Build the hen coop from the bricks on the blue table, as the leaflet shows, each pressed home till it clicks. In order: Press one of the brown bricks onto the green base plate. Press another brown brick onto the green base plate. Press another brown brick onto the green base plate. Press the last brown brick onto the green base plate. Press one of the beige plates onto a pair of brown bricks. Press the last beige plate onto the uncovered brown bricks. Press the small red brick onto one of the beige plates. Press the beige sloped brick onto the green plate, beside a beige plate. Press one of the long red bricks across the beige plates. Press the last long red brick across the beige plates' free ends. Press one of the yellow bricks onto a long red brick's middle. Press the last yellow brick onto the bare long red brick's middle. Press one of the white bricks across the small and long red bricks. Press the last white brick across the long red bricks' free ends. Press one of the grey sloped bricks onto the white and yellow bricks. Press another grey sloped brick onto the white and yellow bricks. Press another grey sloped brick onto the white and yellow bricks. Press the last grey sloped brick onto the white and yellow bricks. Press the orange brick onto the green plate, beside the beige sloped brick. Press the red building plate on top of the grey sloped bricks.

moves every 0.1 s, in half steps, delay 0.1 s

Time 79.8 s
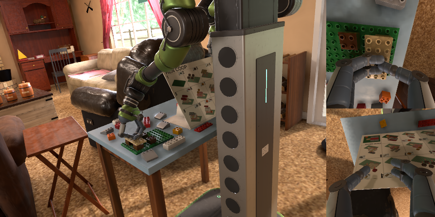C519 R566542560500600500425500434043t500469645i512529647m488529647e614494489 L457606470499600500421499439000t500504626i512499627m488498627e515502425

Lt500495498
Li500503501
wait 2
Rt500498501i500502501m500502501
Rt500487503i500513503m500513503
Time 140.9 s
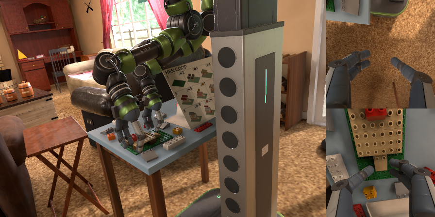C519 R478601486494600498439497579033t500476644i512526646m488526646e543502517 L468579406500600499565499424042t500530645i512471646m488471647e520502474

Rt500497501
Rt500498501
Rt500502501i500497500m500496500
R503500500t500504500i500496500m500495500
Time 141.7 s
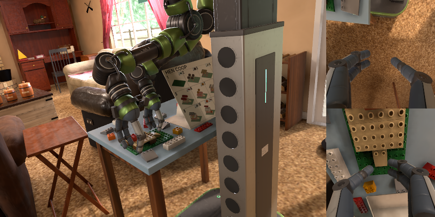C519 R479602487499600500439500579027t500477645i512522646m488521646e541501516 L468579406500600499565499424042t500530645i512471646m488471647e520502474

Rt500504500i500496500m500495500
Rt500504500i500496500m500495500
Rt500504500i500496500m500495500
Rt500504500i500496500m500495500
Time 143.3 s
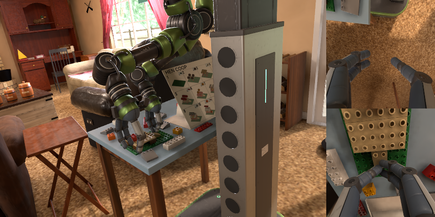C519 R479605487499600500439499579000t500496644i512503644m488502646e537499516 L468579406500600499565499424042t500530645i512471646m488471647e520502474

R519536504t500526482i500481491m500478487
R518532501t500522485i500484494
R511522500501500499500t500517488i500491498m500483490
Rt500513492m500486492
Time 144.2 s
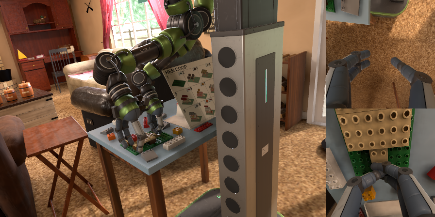C519 R481608488499600499439500579000t500507638i512491637m488494642e538500516 L467579406500600499566499424042t500530645i512471646m488471647e519504471

R499466501501502499500t500515490i500493497 L382498491
R500466503500508497500t500511493i500495498m500489494 L388498494
R499464513500518494500t500509494i500496499m500491495 L411498496
R487460543498534493500t500499499i500505502m500501499 L449498499
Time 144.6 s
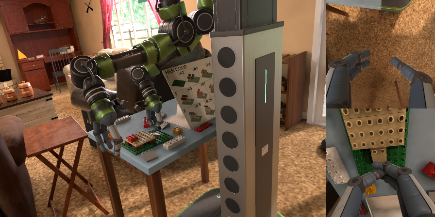C519 R480602488500600500441500581000t500507639i512492639m488495642e543502517 L448579404500600500565500424042t500530645i512471646m488471647e508507460

R478458581498546490500t500479505i500521506m500519503
R478462620500550492500t500470506i500535507m500533504 L497498500
R487468642500546492500t500465507
R505478653501540493500m500530507
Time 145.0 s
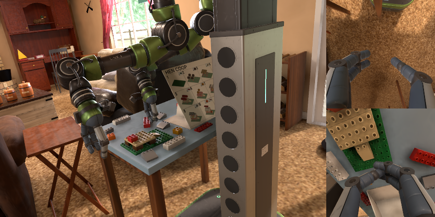C519 R477595502505600498464504593000t500497639i512503641m488505642e546503524 L443579404500600500565500424042t500530645i512471646m488471647e506508458

R519484655501532496500i500516502m500515502
R535488653503526497500
R547492651504522498500
R558496648504518498500
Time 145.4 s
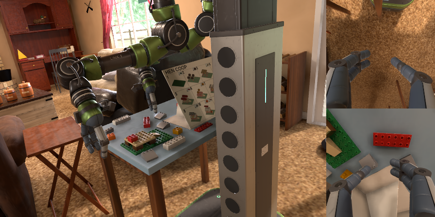C519 R480593529508600497483505598042t500470645i512528646m488529647e551505531 L443579404500600500565500424042t500530645i512471646m488471647e506508458

R570500645503516500500
R581502639504512501500
R589506633
R600510624503502503500
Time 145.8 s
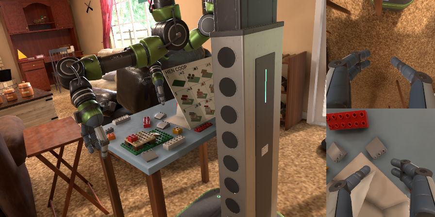C519 R492592554507600497492504600043t500470645i512529646m488529647e558506536 L443579404500600500565500424042t500530645i512471646m488471647e506508458

R604514617503498503500
R614520604503492506500
R613526587504484507500
R594530561504476507500
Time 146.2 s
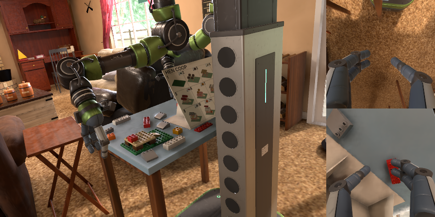C519 R510595574504600498491503600043t500470645i512529646m488529647e564507538 L443579404500600500565500424042t500530645i512471646m488471647e506508458

R565528536504472507500
R534520516504478504500
R514510505
hold
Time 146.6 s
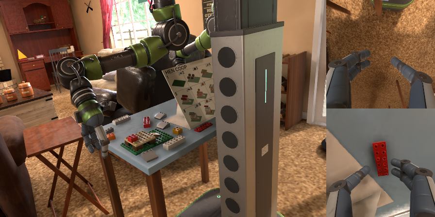C519 R520599581500600500477500597043t500470645i512529646m488529647e566507538 L443579404500600500565500424042t500530645i512471646m488471647e506508458

R501500499500498500500
R501500499
hold
hold
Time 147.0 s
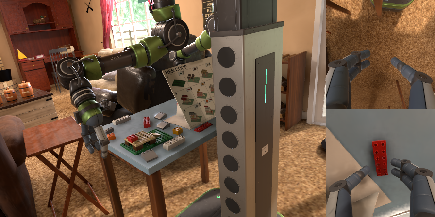C519 R520600581500600500476500597043t500470645i512529646m488529647e566507538 L443579404500600500565500424042t500530645i512471646m488471647e506508458

hold
hold
L503498500
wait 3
R503514500
R504528501 L503500497
R504538501
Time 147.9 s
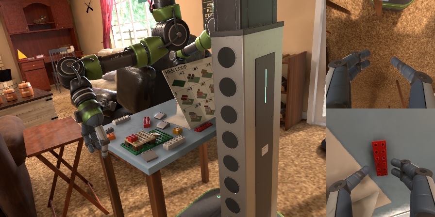C519 R520601581500600500476500597043t500470645i512529646m488529647e565507539 L443579405500600500565500424042t500530645i512471646m488471647e506508458

R504540501
R501532501
R501522499
hold
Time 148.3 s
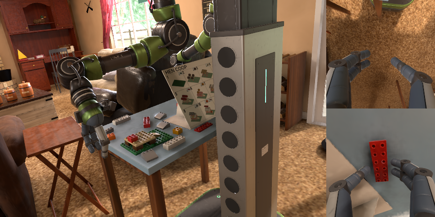C519 R521608581500600500476500597043t500470645i512529646m488529647e563506542 L443579404500600500565500424042t500530645i512471646m488471647e506508458

hold
hold
Rt500504500i500496500m500496500
Rt500512500i500488500m500488500
Rm500488500
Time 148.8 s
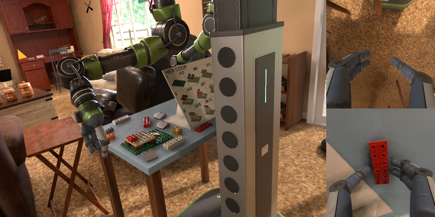C519 R521608581500600500476500597039t500472645i512527646m488528647e563506542 L443579404500600500565500424042t500530645i512471646m488471647e506508458

Rt500503499i500498499m500497499
Rt500512495i500491496m500491496
Rt500524489i500482493m500482493
Rt500531484i500475490m500475490
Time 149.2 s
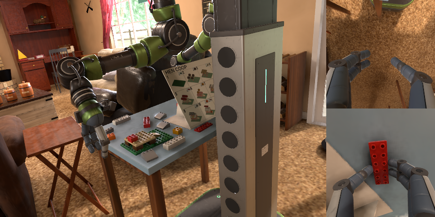C519 R521608581500600500476500597027t500478645i512522646m488522646e563506542 L443579404500600500565500424042t500530645i512471646m488471647e506508458

Rt500529485
Ri500475490m500474490
hold
Rt500528487
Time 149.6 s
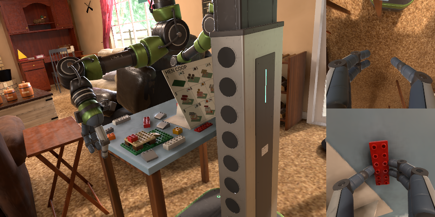C519 R521608581500600500476500597025t500480643i512522646m488522646e563506542 L443579404500600500565500424042t500530645i512471646m488471647e506508458

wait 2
R503486500
R501472499
R499458499501504501500
R493454496503510500500
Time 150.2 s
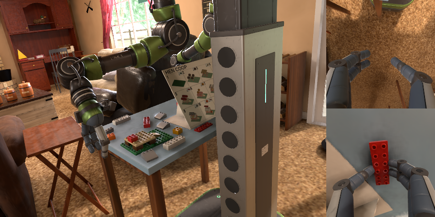C519 R521606581500600500476500597025t500480643i512522646m488522646e565507540 L443579404500600500565500424042t500530645i512471646m488471647e506508458

R471450484504516501500
R442448471506518500500
R418450450
R403452437503506500500
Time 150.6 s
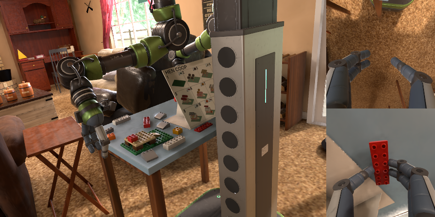C519 R514597578500600503485497599025t500480643i512522646m488522646e566507536 L443579404500600500565500424042t500530645i512471646m488471647e506508458

R403458422500498500500
R405462414500492500500
R411468405500488500500
R416472399499486499500
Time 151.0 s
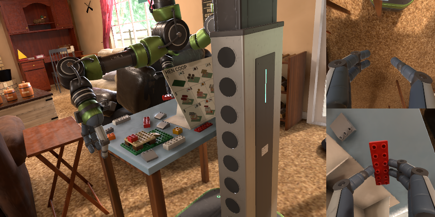C519 R497590565501600504484496599025t500480643i512522646m488522646e562507534 L443579404500600500565500424042t500530645i512471646m488471647e506508458

R423476392497484500500
R429478389497484500500
R437482383497482500500
R445482380497482500500
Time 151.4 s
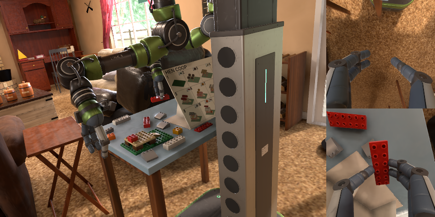C519 R484586547501600504475496597025t500480643i512522646m488522646e556506532 L443579404500600500565500424042t500530645i512471646m488471647e506508458

R456484374499482501500
R468484371499482501500
R482484368499482501500
R496484367499482501500
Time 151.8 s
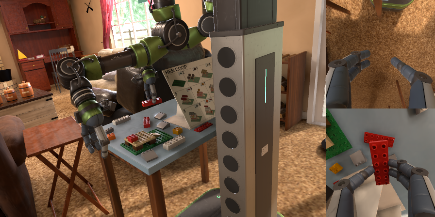C519 R476583525501600504464497593025t500480643i512522646m488522646e552505527 L443579404500600500565500424042t500530645i512471646m488471647e506508458

R511484368499482501500
R528484370499484501500
R546482375499484501500
R563480383497486503500
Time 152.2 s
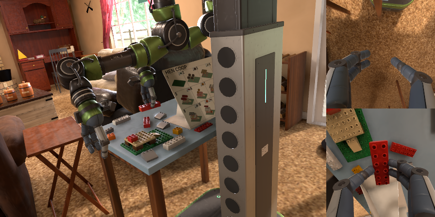C519 R478580502500600504455496589025t500480643i512522646m488522646e555506522 L443579404500600500565500424042t500530645i512471646m488471647e506508458

R580480394497486503500
R590480407499488501500t500527488i500474490m500473489
R587482425499490501500
R572486447499492501500
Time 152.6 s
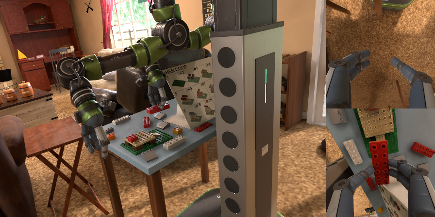C519 R491577484499600504448496585025t500480644i512522646m488522646e566508521 L443579404500600500565500424042t500530645i512471646m488471647e506508458

R546490469
hold
R507498498499500499500
R501500501
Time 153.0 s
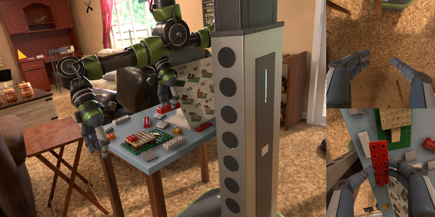C519 R498576478498600504445496584025t500479644i512521646m488521646e570508521 L443579404500600500565500424042t500530645i512471646m488471647e506508458

hold
hold
R503508500e500508500 L501506501e499510499
R503522500e500524500 L501522501e499524499
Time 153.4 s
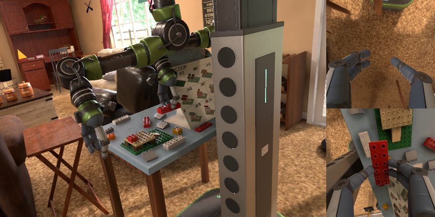C519 R498576478498600503445496584025t500479644i512521646m488521646e570509521 L443579404500600500565500424042t500530645i512471646m488471647e506508458

R503542500e500540500 L501542501e499540499
R501556501e499548499 L503556500e496550499
R501562501e497552500 L503560500e496552499
R500558500e499552499 L501558499e499552499
